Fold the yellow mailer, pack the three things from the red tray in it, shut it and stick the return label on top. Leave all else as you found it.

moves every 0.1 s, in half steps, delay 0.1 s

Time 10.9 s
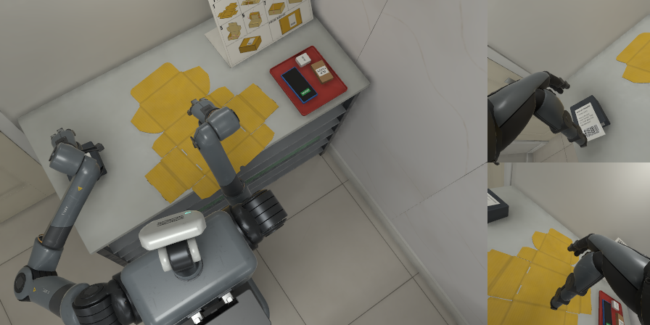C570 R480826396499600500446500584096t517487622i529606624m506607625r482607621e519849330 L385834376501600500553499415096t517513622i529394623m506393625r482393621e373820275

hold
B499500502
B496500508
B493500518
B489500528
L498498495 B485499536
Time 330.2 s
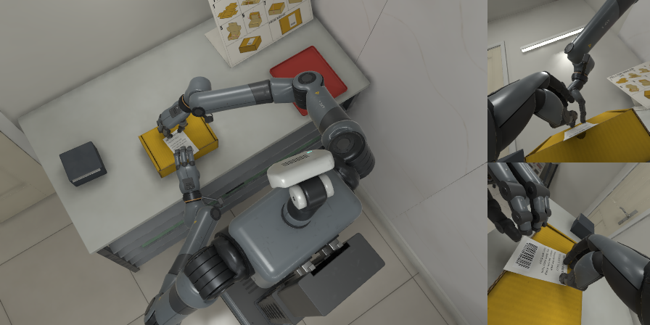C570 R453870409495600497409494459020t518530624i525565624m506566625r486566621e560794411 L469862385486539591522591465017t517470624i525436625m506436625r486436621e460825255

Rt497496501
Rt497496501
hold
hold
R500494504 L490516484495490496500t500499500i500501500m500501500r500501500
R506484505t498496501 L483532470490482493500
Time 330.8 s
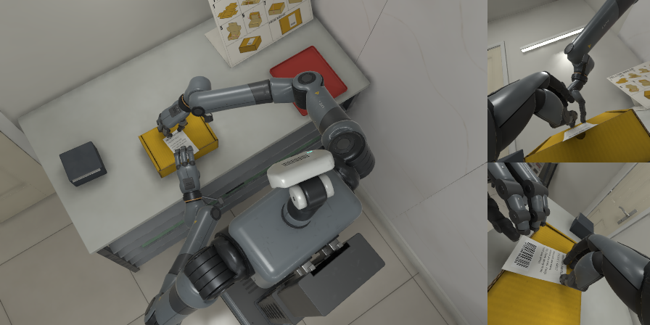C570 R453870409495600497409494460021t516528624i525565624m506566625r486566621e560794411 L469862385485539591522591465017t517470624i525436625m506436625r486436621e460825256

R531482504t500499500 L488546474490486493500
R558488503t502502500 L493550490495492497500
R573494505t502503499m500499500 L492540507
R574496508e568482514 L491524520
R563504507 L492512516
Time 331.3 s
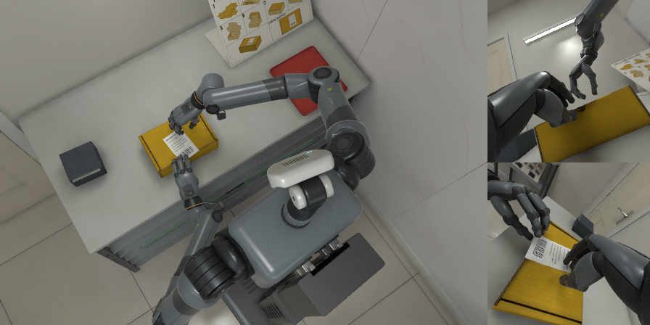C570 R465867411494600498409494460022t516527624i525565624m506566625r486566621e571792414 L465873382478544587529588462015t517469624i525437625m506437625r486437621e464827255

R551510504
R531520499
R512524499 L499498497
R500520500 L497498501
R499508502 L496500505
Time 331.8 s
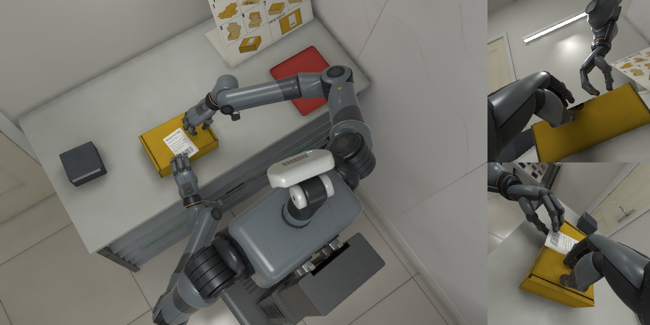C570 R474870411494600498409494460021t517528623i525565624m506565625r486566621e581791415 L465874383478544587529588462015t517469624i525437625m506437625r486437621e464828257

L497500507
L497498507
L498494504
L496490503
Rt500500501 L496490503e492496498
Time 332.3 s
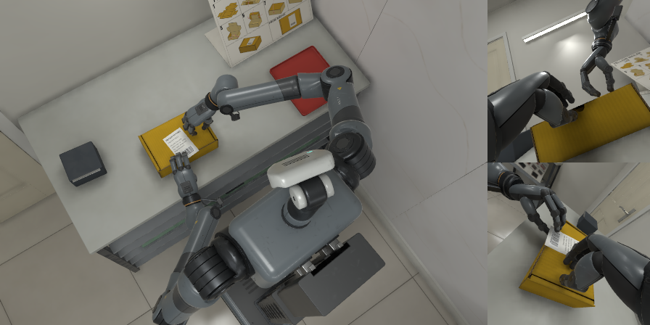C570 R475870411495600498409494460021t517528623i525565624m506565625r486566621e581791415 L464873384478545587529588462016t517470624i525437625m506437625r486437621e464828257

L497488501
L498486504
L497486507t500498499
L496488509t500497499
Rt500499500 L496492509
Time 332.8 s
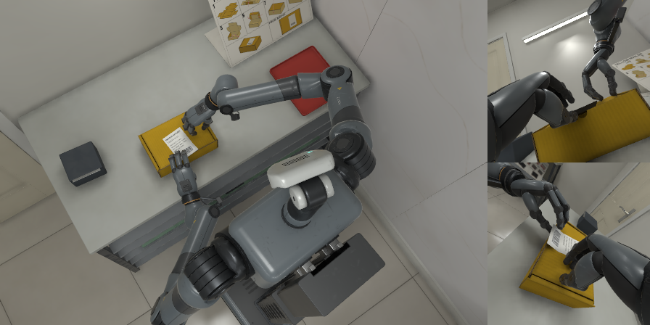C570 R474870411495600498409494460020t517529624i525565624m506565625r486566621e581791415 L463869384478545587529588462018t517471624i525437625m506437625r486437621e463827256

Rt500498500 L497494507t500496499
L497494507
Lt501495499
Rt500497500 Lt500499500
Lt500501501
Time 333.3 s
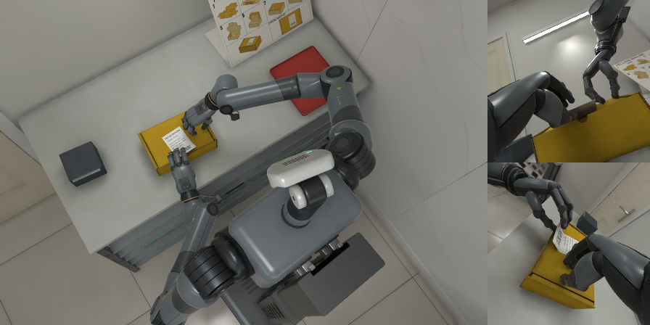C570 R474870412495600498409494460020t517529623i525565624m506565625r486566621e581791415 L463868386478544587529588462013t517467623i525437625m506437625r486437621e463827257

hold
R502506501t500497501
hold
L500500500
Rt501496501 L501500498
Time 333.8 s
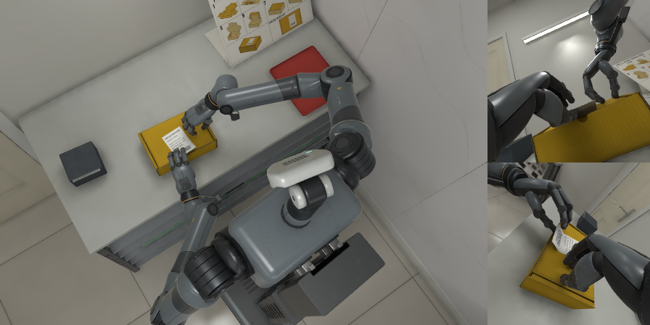C570 R474870412495600498409494460020t516529623i525565624m506565625r486566621e581791415 L463868386478544587529588462015t516469624i525437625m506437625r486437621e463827257

hold
hold
hold
L499500506
L495498511
Rt500495501 L493498514
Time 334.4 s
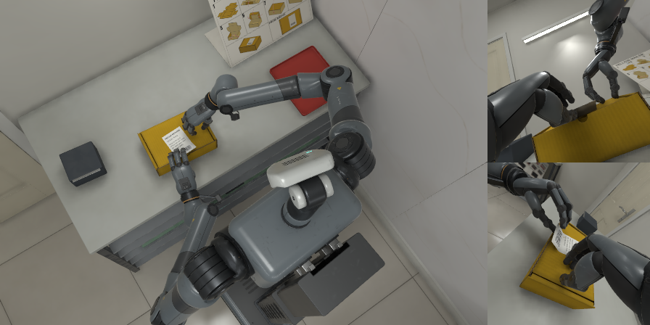C570 R474870412495600498409494460020t517529623i525565624m506565625r486566621e581791415 L463868386478544587529588462015t516469624i525437625m506437625r486437621e463827257

L494498513t500496500i500504500m500503500r500504500
L497500507t500494500i499506500m500505500r501506500
L499502502t500494500i499507500m500505500
L500504500t500494500i499507500m500505500r501506500
L500504500t500494499i499507499m500505500r501506500
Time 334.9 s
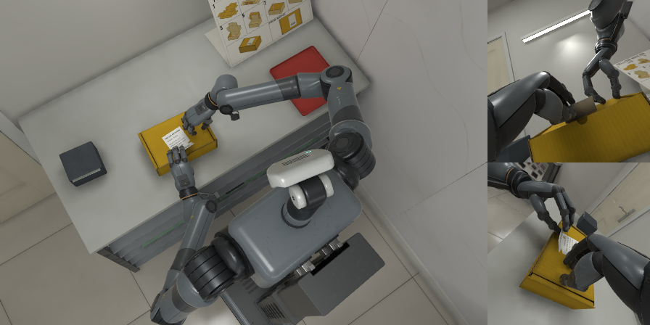C570 R474870412494600498409494460020t517529623i525565624m506565625r486566621e581791415 L462868388478544587529588462006t517464624i524442625m506441625r486442621e463828259

Rt500495501 L501504498t500498500i500504499m500505500
Lt500497499i500505499m500500499r500505499
Rt500494501 Lt501488496i499508497m500501498r500505499
L499502502t502480492i499512495m500503498
Lt503475489i499515493m500505498r500502500
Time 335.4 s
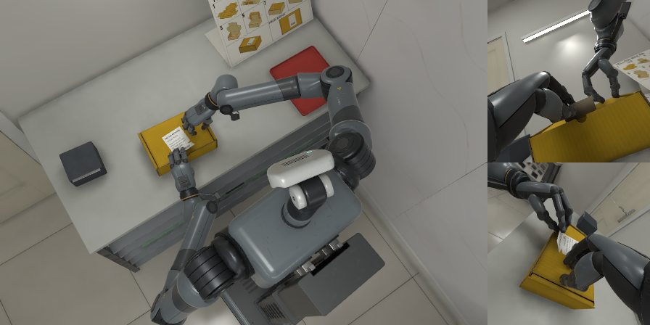C570 R474870412494600498409494460021t517528623i525565624m506565625r486566621e581791415 L462869387478545587529588462000t517462624i524446626m506445624r487450621e463828258

Lr500503499
hold
Lt503479491r500503499
Rt501495501 Li499515494
hold
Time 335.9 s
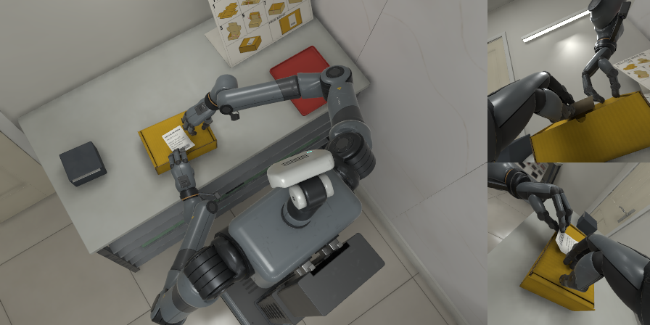C570 R474870412494600498409494460022t517527624i525565624m506565625r486566621e581791415 L462869388478544587529588462000t516459623i524447625m506448623r487453620e463828259

hold
hold
Rt501496501 L497492507500504500500
L494482513500506500500
L492480518500506500500
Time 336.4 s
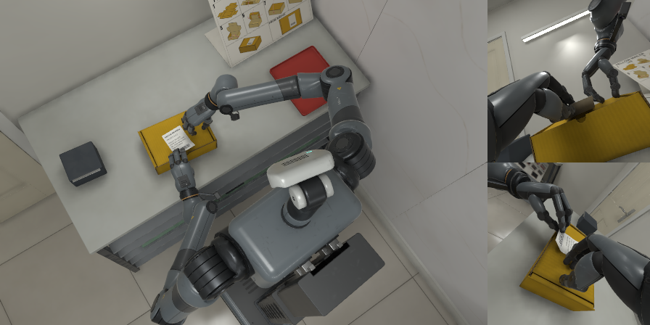C570 R474870412494600498409494460022t517527624i525565624m506565625r486566621e581791415 L462868388479544587529588462000t516459623i524447625m506448623r487453620e463828258

Rt501497501 L490488522500508500500
L489496524500510500500
Rt501499501 L489504524499510502500
L489512519t503483493i499511495
Rt501500500 L491518514500504500500t503488495i499508496m500501499
